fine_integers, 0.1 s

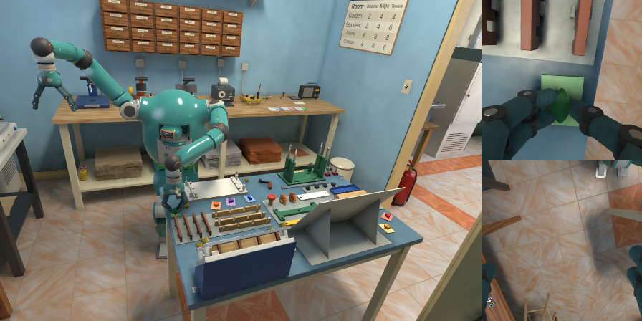R 373 -481 407, 0 0 -100, 0 100 0, 126, tips 0 -75 146, 12 74 147, -12 74 147. L 604 14 26, 0 1 -100, 25 -97 -1, 10, tips 0 14 145, 12 -13 146, -12 -13 147. Base. Camera 1636 63 805, -87 19 -45, 17 98 9
37301,-48127,40739,15,31411,15,12610,0,-7489,14558,1152,7364,14674,-1151,7364,14674,60385,1443,2609,-31041,-3934,-73,1031,0,1444,14517,1151,-1282,14641,-1152,-1313,14667,0,0,0

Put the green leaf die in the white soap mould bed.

37319,-48139,40768,15,31411,15,12610,0,-7487,14560,1152,7360,14675,-1151,7360,14675,60385,1444,3709,-31041,-3935,-76,0,0,175,13984,1152,-276,14294,-1151,-371,14312,13,23,3
